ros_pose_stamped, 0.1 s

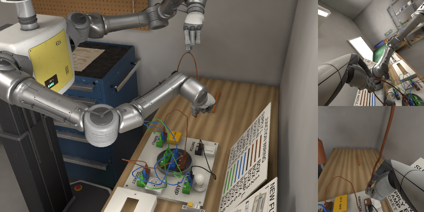R 663 162 207, -33 20 -93, 53 85 -1, 0, tips 17 38 134, 18 59 135, 7 47 76, -11 43 67. L 623 160 473, 8 -33 -94, -20 92 -34, 0, tips 19 -46 123, 19 -58 124, 7 -48 68, -12 -47 60. Base. Camera 912 -895 966, -30 77 -56, 94 35 -3
right_pose: {position: {x: 0.6627, y: 0.1620, z: 0.2068}, orientation: {x: -0.273, y: -0.942, z: -0.050, w: 0.187}}
right_gripper: {position: 0.0000}
right_thumb: {thumb_x: 0.0165, thumb_y: 0.0380, thumb_z: 0.1338}
right_index: {index_x: 0.0175, index_y: 0.0590, index_z: 0.1352}
right_middle: {middle_x: 0.0068, middle_y: 0.0473, middle_z: 0.0758}
right_ring: {ring_x: -0.0110, ring_y: 0.0433, ring_z: 0.0675}
left_pose: {position: {x: 0.6228, y: 0.1599, z: 0.4730}, orientation: {x: -0.106, y: 0.979, z: -0.173, w: 0.021}}
left_gripper: {position: 0.0000}
left_thumb: {thumb_x: 0.0188, thumb_y: -0.0461, thumb_z: 0.1235}
left_index: {index_x: 0.0194, index_y: -0.0580, index_z: 0.1245}
left_middle: {middle_x: 0.0071, middle_y: -0.0482, middle_z: 0.0679}
left_ring: {ring_x: -0.0116, ring_y: -0.0469, ring_z: 0.0602}
base: {forward: 0.0000, left: 0.0000, turn_left: 0.000}

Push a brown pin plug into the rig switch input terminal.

right_thumb: {thumb_x: 0.0212, thumb_y: 0.0742, thumb_z: 0.1155}
right_index: {index_x: 0.0255, index_y: 0.0230, index_z: 0.1142}
right_middle: {middle_x: 0.0068, middle_y: 0.0473, middle_z: 0.0735}
right_ring: {ring_x: -0.0110, ring_y: 0.0433, ring_z: 0.0653}
left_pose: {position: {x: 0.6228, y: 0.1600, z: 0.4730}, orientation: {x: -0.106, y: 0.979, z: -0.173, w: 0.021}}
left_thumb: {thumb_x: 0.0208, thumb_y: -0.0631, thumb_z: 0.1145}
left_index: {index_x: 0.0225, index_y: -0.0425, index_z: 0.1152}
left_middle: {middle_x: 0.0071, middle_y: -0.0477, middle_z: 0.0684}
left_ring: {ring_x: -0.0111, ring_y: -0.0463, ring_z: 0.0604}
